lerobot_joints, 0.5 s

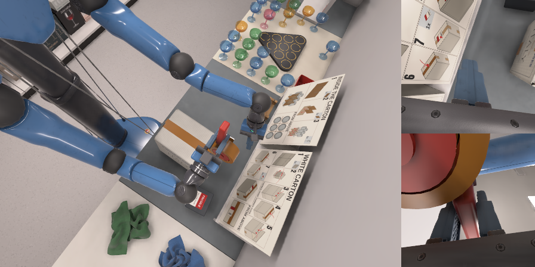R joints 2 31 84 96 -76 -71, 650 -18 499, 21 96 20, -97 23 -8, 26. L joints -6 63 35 23 -81 92, 787 50 319, 23 -42 -88, -96 2 -26, 0. Torso joints 757. Base. Camera 609 -248 1105, -5 32 -94, 93 36 7
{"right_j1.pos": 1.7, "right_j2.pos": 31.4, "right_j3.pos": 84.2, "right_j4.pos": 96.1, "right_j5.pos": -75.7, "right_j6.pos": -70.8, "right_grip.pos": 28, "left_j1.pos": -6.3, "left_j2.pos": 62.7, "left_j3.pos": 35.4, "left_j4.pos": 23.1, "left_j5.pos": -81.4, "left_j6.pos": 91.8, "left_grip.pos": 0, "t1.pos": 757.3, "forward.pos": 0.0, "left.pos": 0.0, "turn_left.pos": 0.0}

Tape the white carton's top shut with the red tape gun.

{"right_j1.pos": 0.1, "right_j2.pos": 24.0, "right_j3.pos": 99.6, "right_j4.pos": 94.3, "right_j5.pos": -74.5, "right_j6.pos": -66.8, "right_grip.pos": 0, "left_j1.pos": -6.4, "left_j2.pos": 63.1, "left_j3.pos": 34.5, "left_j4.pos": 23.1, "left_j5.pos": -80.9, "left_j6.pos": 91.6, "left_grip.pos": 0, "t1.pos": 757.4, "forward.pos": 0.1, "left.pos": -0.1, "turn_left.pos": 0.0}
